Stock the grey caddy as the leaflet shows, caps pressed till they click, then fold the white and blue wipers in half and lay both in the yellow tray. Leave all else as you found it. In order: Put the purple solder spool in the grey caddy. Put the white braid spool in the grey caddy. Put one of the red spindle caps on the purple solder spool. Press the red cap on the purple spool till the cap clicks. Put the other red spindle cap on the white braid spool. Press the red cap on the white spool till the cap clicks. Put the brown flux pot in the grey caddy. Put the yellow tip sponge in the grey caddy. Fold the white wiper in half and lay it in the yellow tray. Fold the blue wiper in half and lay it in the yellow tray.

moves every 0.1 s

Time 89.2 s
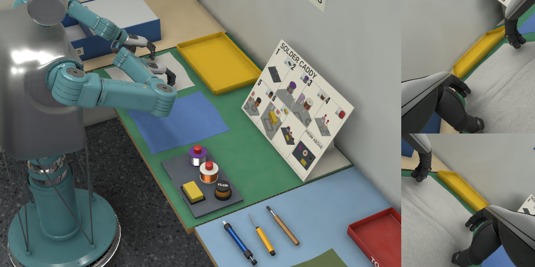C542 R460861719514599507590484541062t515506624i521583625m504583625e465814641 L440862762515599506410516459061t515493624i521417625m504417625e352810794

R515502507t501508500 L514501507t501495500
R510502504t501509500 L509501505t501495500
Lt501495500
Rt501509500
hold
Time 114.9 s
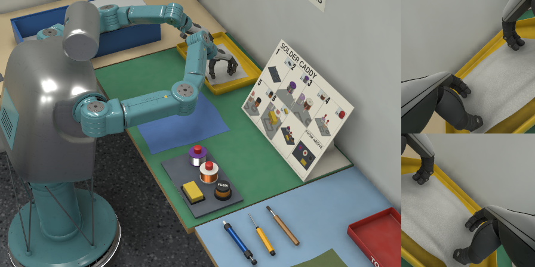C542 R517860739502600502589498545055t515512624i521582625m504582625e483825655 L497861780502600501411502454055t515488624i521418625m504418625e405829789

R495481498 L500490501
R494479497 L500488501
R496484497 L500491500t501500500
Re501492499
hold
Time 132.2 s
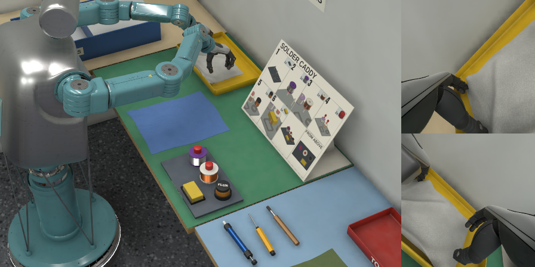C542 R515853738502600502589498545055t515512624i521582625m504582625e471805655 L496861787492599511420500440091t515507624i521400626m504402625e407809771

L498480496499502498500t500480502i500512502m501507500
L497479493499504496500t501464501i500523502m501512500
L497481490498507493500t500503499i500497499m500501500
L497482485498510490500t500510498i500493498m500499500
L496484484497510489500i500491498
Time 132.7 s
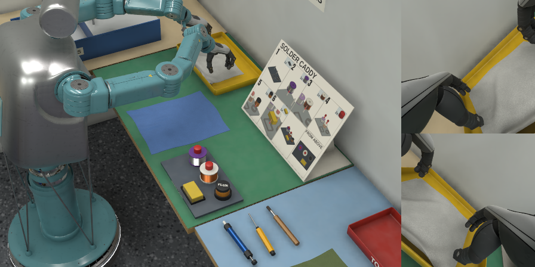C542 R515853738502600502589498545055t515512624i521582625m504582625e471805655 L495851782503600509415507448071t515493626i521408627m504408625e401808779

L496487486497509491500
L498493492499505495500t500497500m500502500
L500497497500502498500t500501500i500502500m499500500
Lt500501500m500499500
Lm500499500
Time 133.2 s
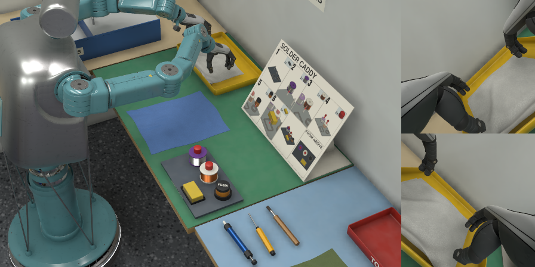C542 R515853738502600502589498545055t515512624i521582625m504582625e471805655 L495847778512599507412514455075t515498624i521408626m504408625e396809783

R500499500
R500494500e496505501 L500494500e500505495
R499484500e489506504 L500485500500500499500e500509488
R499477500500500499500e483501507 L499478499e500506483
R499475500e481495509 L499475500e501501480
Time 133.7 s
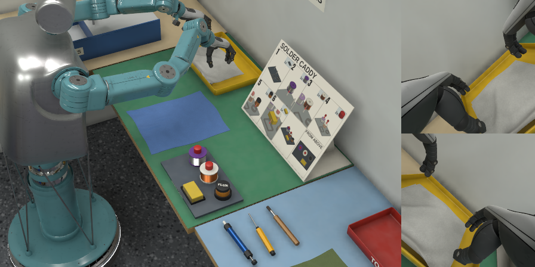C542 R515846738502600502589497546055t515512624i521582625m504582625e467806657 L495841778513599507412515455075t515498624i521408626m504408625e396811779

R500480499e481492510 L500479501e503498479
R501486500e481489511 L501486501500500501500e502497478
R501494500500500500500e483494510 L501495500e503502480
R500500500e490501507 L500501500e502507488
R501503500e498505503
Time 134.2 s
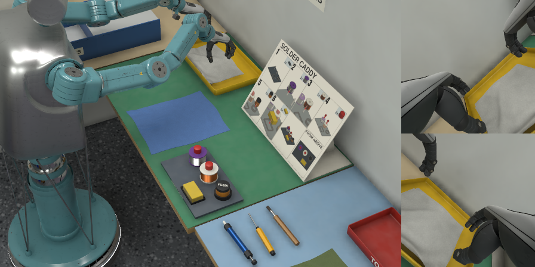C542 R515840737502600502589498546055t515512624i521582625m504582625e458803662 L495835778513599506412514455075t515498624i521408626m504408625e397811769

R501501501500500500500
hold
Rt500499500m500501500 Lt500499500i500499500m500501500
R498499491i500502500m500502500e507507487 L497501491t500495500i500505500m500505500
R494501478500501499500e514518469 L494503479i500508500
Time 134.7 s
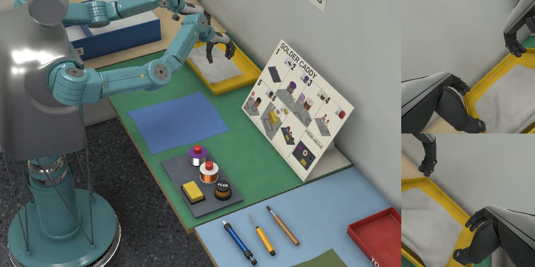C542 R515840735502600502589497545057t515511624i521583625m504583625e459805660 L494836776513599507412514455070t515496624i521411626m504411625e397813769

R489504464501501498500t500499500i500501500e516528455 L490506465t500495500i500503500m500505500
R485505454 L487507455t500495500i500503500m500505500
R483505449501500498500 L485508450500501500500t500498500i500500499m500501500
R483505446501501498500e500531447 L485508448t500487499i500509499m500504499
R484505446501501498500 L485508448500501499500t500499500i500501500m500501500
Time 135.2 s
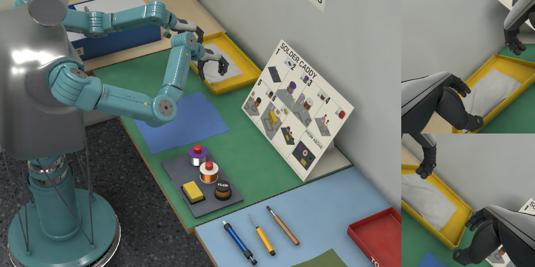C542 R507843710507600504589492544058t515511624i521583625m504583625e464821633 L487839751514599507411515456054t515486624i521418625m504416625e395821764

R484505446500501498500 L484508448i501500500m500501500
R484505446500501498500 L484509447500501500500i500498500
R484505445501501498500 L485508447
R484505445501501498500 L485508448500501500500
R484505446500501498500 L484508448e506509477
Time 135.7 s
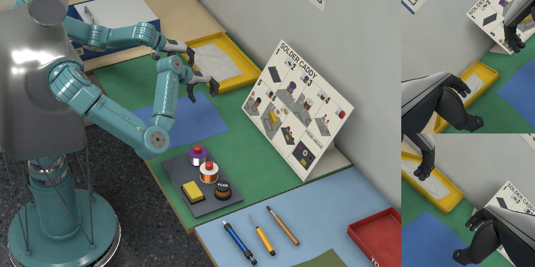C542 R498845681512599506589487543058t515510624i521583625m504583625e459828604 L478844723515599507411516458058t515490624i521417625m504416625e396829753

R484505446500501498500 L484509448501501500500e506507475
R484505446501501498500 L485509448e507505475
R483508449501501498500 L484511451500501500500e509498482
R482512455 L482515457e510492492
R483515467500501499500 L483517469e507492498
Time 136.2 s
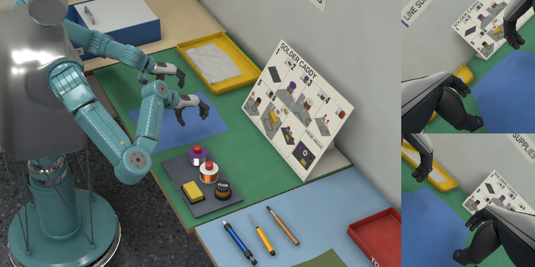C542 R489850655516599507590483541058t515511624i521583625m504583625e447822573 L469850698516598508411517459058t515490624i521417625m504416625e400829743

R484516480 L485517481500500500500e503495501
R489512491 L490512491e501498502
R496506497 L496506498
hold
hold
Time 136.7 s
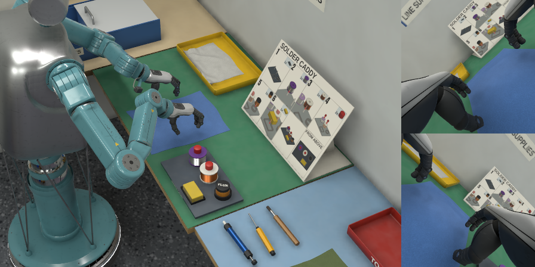C542 R486854652516598507590482540058t515510624i521583625m504583625e443819566 L466854694516598508411517459058t515490624i521417625m504416625e401828743

hold
hold
R501509500 L500509500
R502517500 L500517500
R502518500 L500518500
R501514500 L500513501
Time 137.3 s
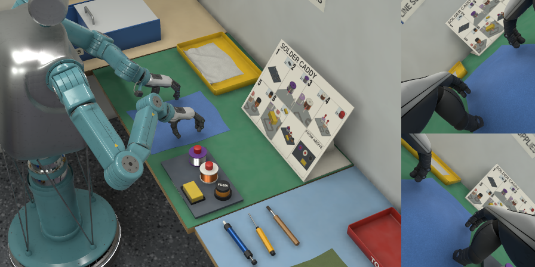C542 R486859652516598507590482540058t515510624i521583625m504583625e441821566 L466859694515599508411517459058t515490624i521417625m504416625e400830743

R502508501 L502508501
R504504502 L504504502
R507502503e505499503 L507502503
R509502503e505500504 L509502504
R513502505t501504501 L512502506t501496500
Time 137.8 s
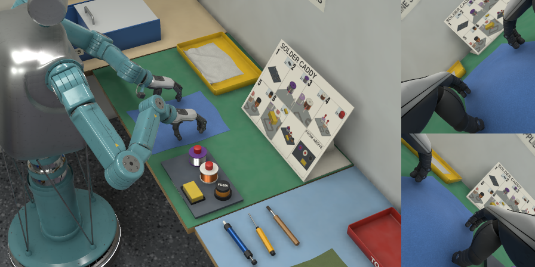C542 R488861653516599507590483541063t515505624i521583625m504583625e442822568 L468861695515599507410517459062t515494624i521417625m504416625e400830743

R515502506t501506501 L514502507
R516502507t501507501 L516502508t501493500
R515502506t501510500 L515502508t501492500
R511502504t501511500 L510502505t501492500e503495503
Rt501510500 Lt501492500
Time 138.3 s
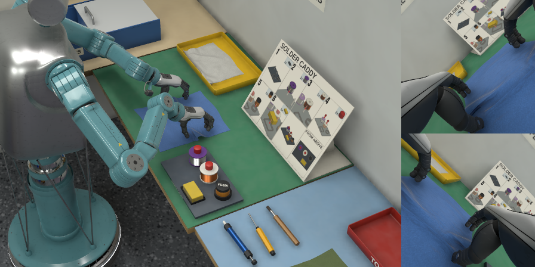C542 R495861656515599507590483541061t515508625i521583625m504583625e445824572 L474862698515599507410516459060t515492624i521417625m504416625e401828743

hold
Rt500507500
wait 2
Rt500505499 Lt500495500i500501500
R501502500500500501500t500503500i500499500m500499500 L501502501500500501500t500497500
R500502500499500502500t500506500i500495500m500497500 L501502501499500502500t500494500i500504500m500502500
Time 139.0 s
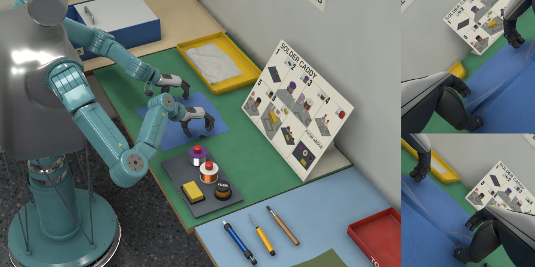C542 R495861656515599507590483541054t515514624i521583625m504583625e445824572 L475862698515599507410517459057t515489624i521417625m504416625e402828743

R500502500499500503500t500501500m500495500 L500502500499500502500t500490500i500506500m500503500
R500502499499500503500t500502500i500499500m500499500 L500502500499500502500m500503500e502496502
R500502499499500503500t501507499i500497500m500498500 L500502500499500503500t501487499i500507500m500505500e503495502
R500502499498500503500t500503500i500495500m500496500 L500502500498500503500t501491499e502496501
R499502500498500503500t499504500m500495500 L499502500498500503500t500490498i500507499m500506499e502497501
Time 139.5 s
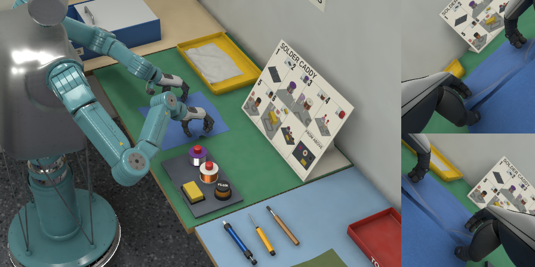C542 R494862655509599504591490541045t516518624i521577625m504579625e446824573 L474862698509599504410510458038t516477624i521426625m504422625e402826744

R500502500499500503500t499503500i500495500m500495500 L500501500499500503500t500494499m500505499e503495502
R499502500499500503500t500504500i500495500m500495500 L499501499499500503500t500492499i500506499m500506500e504494502
R499502499499500502500i500495500m500495500 L499501499499500502500t500493499i500505499m500505500e504493503
Rt500504500i500495500m500495500 Lt500493499i500505500m500505500
R499501499i500495500m500495500 L499500500t500494499i500505500m500504500
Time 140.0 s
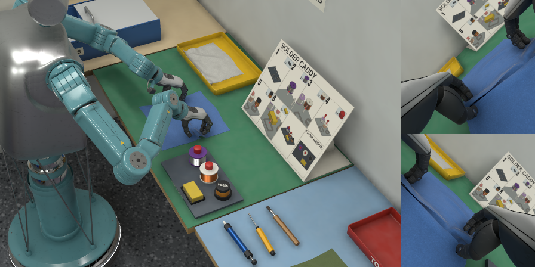C542 R494863655505600502591495541033t515522624i521569625m504571625e447824574 L473863698505600502409506458020t516467622i521435624m504430624e404824745

R499501499t500504500i500495500m500495500 L498500499t500495499i500504500m500504500
R499501499t500504500i500495500m500495500 Lt500496499i500505499m500504499
R499501499t500504500i500496500m500495500 L499501499t500496499i500504499m500504499
R499501499t500507500i500495500m500495500 L499501499i500504499
R498501499t500505500m500495500 L498500499t500497500m500502500
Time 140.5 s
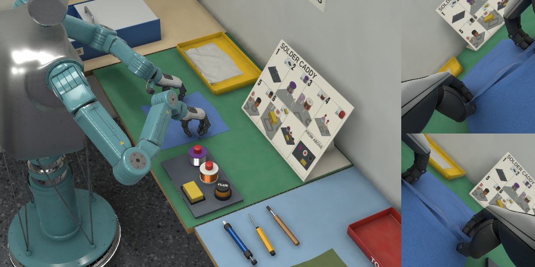C542 R493863655505600502591495541023t516525624i521563626m504564625e447823573 L473863697505600502409506458008t516461621i521440623m504435624e404824745

Rt500507500i500495500m500495500 Li500502500m500502500
R499502499t500506500m500496500 L499500500t500498500i500502500m500502500
R499502499t500507500i500495500m500495500 L499501499t500497499i500503500m500503500
R499502499t500502500i500494500m500495500 L498501499
R499502499t500501499i500494500m500494500 Lt500497499i500503499m500502500
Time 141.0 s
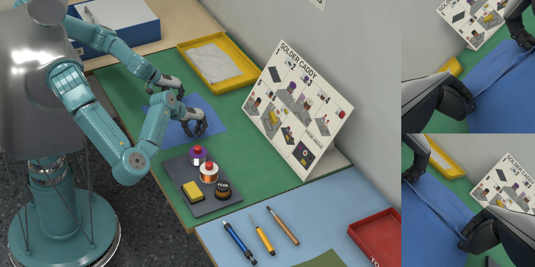C542 R492862654505600502591495541010t515530625i521555626m504556626e446823573 L472863697505600502409506458003t516459621i521443624m504439624e404824745

Ri500493499m500494499 Lm500502500
Ri500493498m500494499 Lt500496499i500503499
Rt500504499i500498499m500498499
R499501499t500509498i499496498m501497498 L499499500
R499497499t501514497i499494498m501496498 L499495500t500496499i500504499m500502499
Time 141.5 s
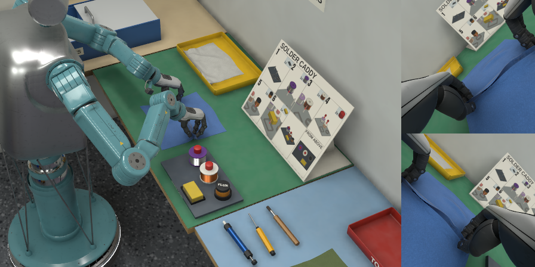C542 R492863654505600502591494541005t516531624i521549625m504553626e446823572 L471863697505600502409506458002t516458621i521443624m504440624e404824745

R500491500t501515496i499493497m501495498 L500489500
R500485500t501513496i499492497 L501486500
R500484500m500496498 L501485500t500496499
R500485500 L500485499m500502500
R500485500t501513496 L500485499e506488503
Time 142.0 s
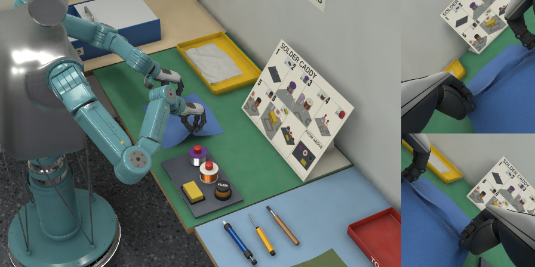C542 R492856654505600502591494541001t515534624i520549625m504550625e448821572 L471856697505600502409506458001t516458622i521443624m504441624e405822745

R500487500 L500487500t500495499i499505499e507485505
R500490500 L500489501500500501500e506487505
R500495500i500491496 L500494500m500502499e503493502
Lt500494498i500506498m500503499
hold
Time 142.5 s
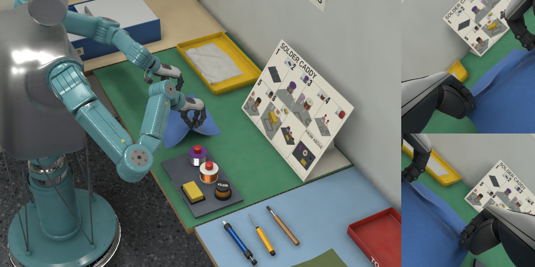C542 R492852654505600502591494541000t516534624i521549625m504550625e449820573 L471851697505600502409505458001t516458622i520443625m504441624e407817747

R500500500
Ri498492497 Li500507498
hold
Lt500493498
R500499500m500496499
Lm500503500
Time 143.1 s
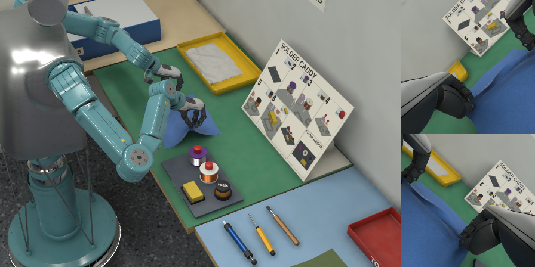C542 R492851654505600502591494541000t515534624i520549625m504550625e449820573 L471852697504600502409505458001t516458623i521443625m504442624e407817747

Rt501514496i500491497
Lt500492497i499507497m500503499
Ri499491496m500496498 Li499508497
Rt501516495i498491496m500495498
Lm500503499
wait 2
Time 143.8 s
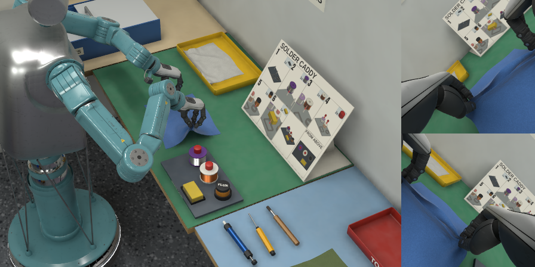C542 R492851654505600502591494541000t515533625i521547624m503549625e449820573 L471852697504600502409505458000t516458623i521443625m504443625e407817747

R501491501500500499500 L501491501500500499500
R502479501501499498500 L502479501501499497500e508482505
R503466502502499496500 L503466502502499496500e512469506
R505457502502499495500 L505457503503498495500e514458507
R506451504503498494500 L506451504503498494500e513453506
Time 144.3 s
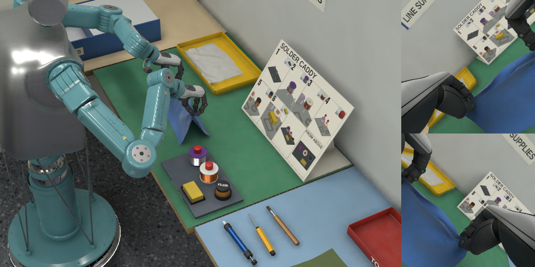C542 R493838655510599505590489542000t515533625i521547624m503549625e452816574 L473838698510599505410511457000t516458623i521443625m504443625e412805749

R507450507503498494500 L507450507503498494500e509459505
R510455516503498493500 L510455515503498493500e502471509
R515463527504499492500 L513462526504499492500
R518476537505499491500 L517475537505499491500
R520488544505500491500 L519488544505500491500
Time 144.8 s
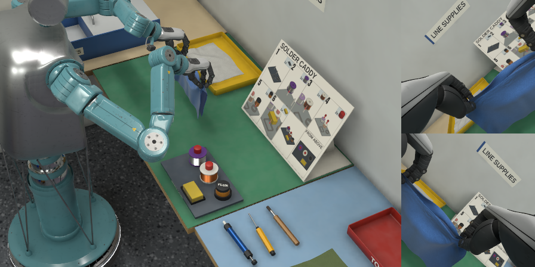C542 R501816668525596513586472543000t515533625i521547624m503549625e462814587 L481817711525596513415528456000t516458623i521443625m504443625e412791756

R520497547504500491500 L520497548504500492500
R520500549504500491500 L519500549504500492500e483501528
R520501549504500491500 L519501548504500491500e483506525
R521501548505500491500 L520500548504500491500
R521501548505500491500 L520501548505500492500
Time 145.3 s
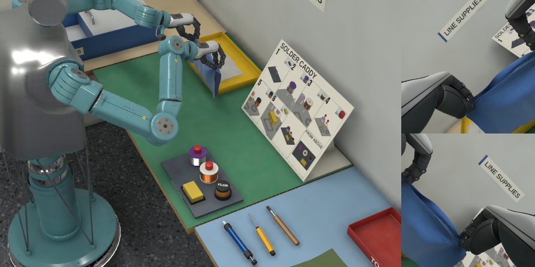C542 R512816692538591519581458541000t515533625i521547624m503549625e467819609 L491816734538591519419542459000t516458623i521443625m504443625e404793770

R521501548505500491500e501501535 L519501548505500491500
R520502548505500491500 L519501547504500491500
R520502547505500491500 L519501548504500491500
R521502547505500491500 L519501548504500492500e489503511
R521502548505499491500 L519501548504500492500e491502508
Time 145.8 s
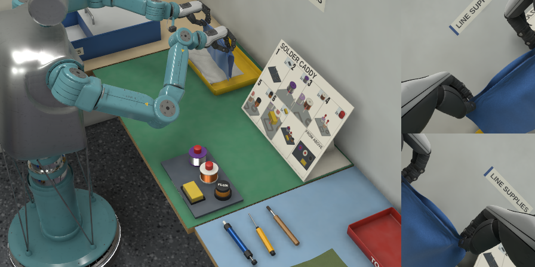C542 R523816718551582526573443537000t515533625i521547624m503549625e466818630 L502816760551582526427557463000t516458623i521443625m504444625e396795777

R521502548505499491500 L520500548504500491500e493504505
R521502547505500492500 L519501547504500491500e496506502
R523505544504500493500 L521503544504500492500e502506497
R525508538503500494500 L524507538503500494500e509506490
R524510527502500496500 L523509527502500496500e514505485
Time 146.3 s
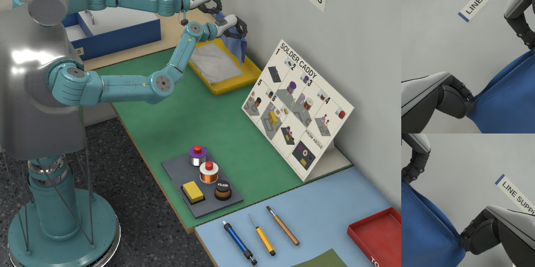C542 R536817744562572531564430533000t515533625i521547624m503549625e461811652 L515818786562572532436569467000t516458623i521443625m504444625e396797777

R521511517 L520509516
R514508508501500499500 L513506508
hold
hold
hold
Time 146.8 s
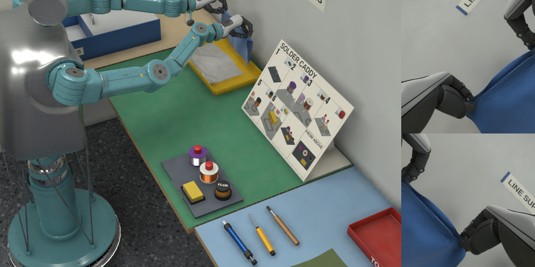C542 R541819747563571532563429532000t515533625i521547624m503549625e458806660 L519820789563571532437570468000t516458623i521443625m504444625e401798771

hold
hold
hold
R500501499 L500499500
hold
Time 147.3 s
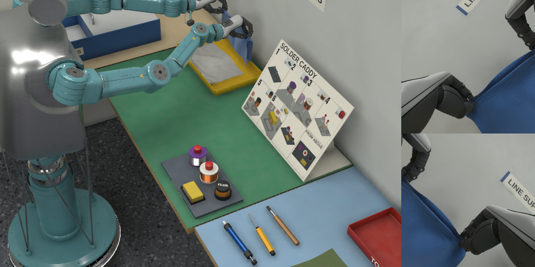C542 R541820747563571532563429532000t515533625i521547624m503549625e458806660 L519820789563571532437570468000t516458623i521443625m504444625e401798771

hold
hold
hold
hold
hold
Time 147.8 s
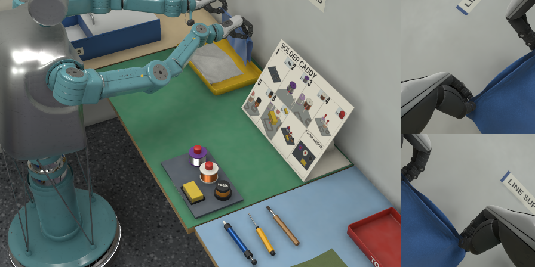C542 R541820746563571532563429532000t515533625i521547624m503549625e458806660 L519820789563571532437570468000t516458623i521443625m504444625e401798771

hold
hold
hold
hold
hold
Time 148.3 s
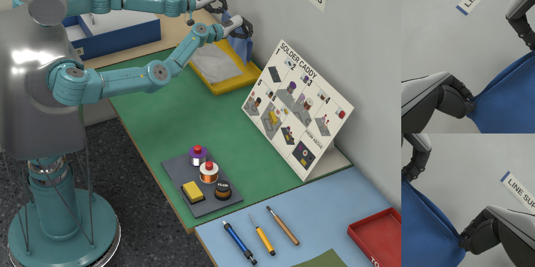C542 R541820747563571532563429532000t515533625i521547624m503549625e458806660 L519820789563571532437570468000t516458623i521443625m504444625e401798771

hold
hold
R500512500e501498499 L499511500
R500523500 L499523500
R499528499499500501500e499503500 L500530500
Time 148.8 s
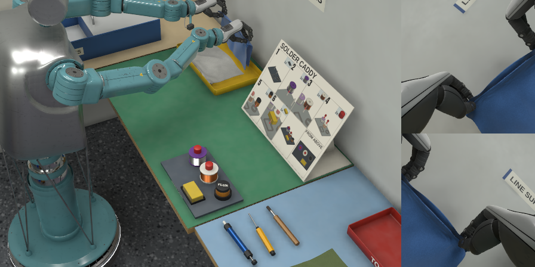C542 R541826747563571532563429532000t515533625i521547624m503549625e458806660 L519826789563571532437570468000t516458623i521443625m504444625e401801771

R495528498499500503500e500505498 L499529499
R491524494498500505500e505506490 L494527496498500503500
R485521492496500508500e508507484 L488523494497500506500
R482520491495500510500 L483520492496500509500
R482519491495500510500 L480519490495500511500
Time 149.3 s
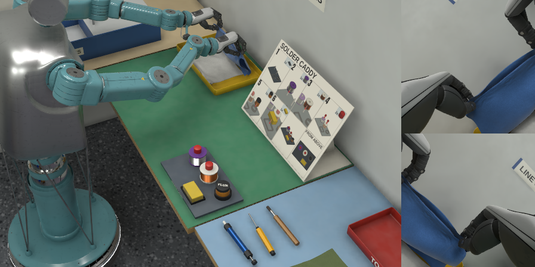C542 R534838743554580527571440536000t515533625i521547624m503549625e461810655 L513839786555578529430562464000t516458623i521443625m504444625e398806771

R482518490495500510500 L479517490494500511500
R481518490495499510500 L480516490494500511500
R481518490494500511500 L480517490494500511500e493493510
R482518490494500511500 L480517490494500511500
R482517491495500511500 L481516490494500512500
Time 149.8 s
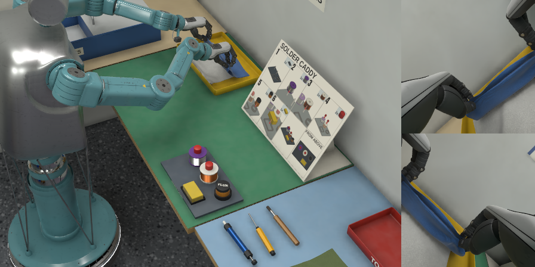C542 R523848737538591519581458541000t515533625i521547624m503549625e462814649 L502849780539590519420543459000t516458623i521443625m504444625e393804777

R482518492494500511500 L482517490494500512500
R485517493494500511500 L484516492494500512500
R487515494494500512500 L486515493494500512500
R489514494494500513500 L489513494494500513500
R491512495494500512500m501496498 L491512495494500512500
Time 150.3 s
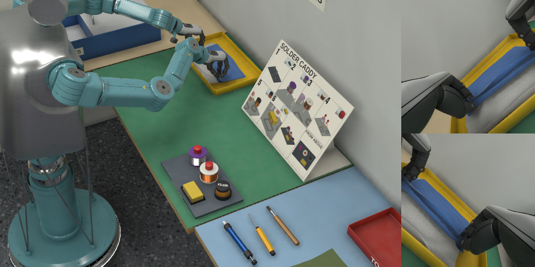C542 R515857733517598509588481544000t515533625i521547624m503549625e462815648 L493857776517598509413519455000t516458623i521443625m504444625e393802778

R495507497496500507500 L495508497496500508500
R498502500
hold
hold
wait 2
R502500501t501515496i499494497m500497498 L501500501t500494498i500507498m500501499
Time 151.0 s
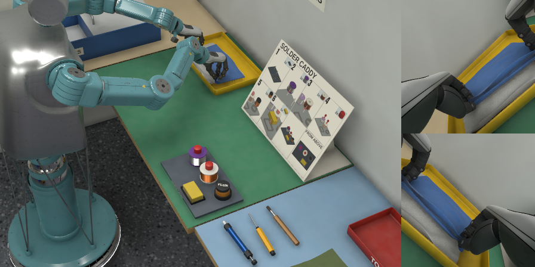C542 R514859733513599506588486545000t515533625i521547624m504549625e461814649 L492859775512599507412514455000t516458623i521443625m504444625e394802777

R503499501t500507498i500503500m500505500 L503498502t500501500i500501499m500498500
R501491500t500499499i501514502m500513500e504493499 L501491501t499509501i500495500m500494500
R498485498t500496500i501517502m500515501 L497485498t499512502i500492501m500493501
R490485494t500494500i500514499m500511500 L489485494t499511501m500494501
R481490491t500500501i500504499m500501500 L481489491t500505501i500497501m500498501
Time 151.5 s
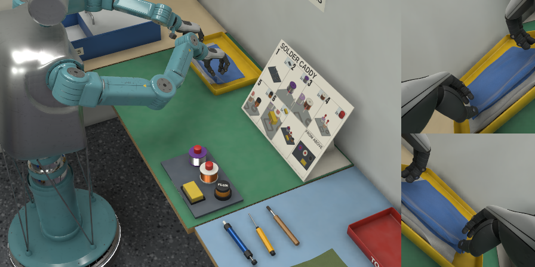C542 R513854732513599506588486545016t515531624i521562626m504563625e463812648 L491854775512599507412514455017t515469624i521437626m504437625e392800779

R477493488t500497500i500504499m500503500 L477492489t500507500i500495500m500494500e484494515
R476491487t500492500i500509500m500508500 L476492488t500511500i500490500m500489500
R475486484t500485500i500515500m500514500 L474486488t500515500i500485500m500485500
R474479481t500483500i500517500m500517500 L470479489t500516500i500484500m500485500
R470473477t500486500i500513500m500514500e507496480 L464471488m500490500
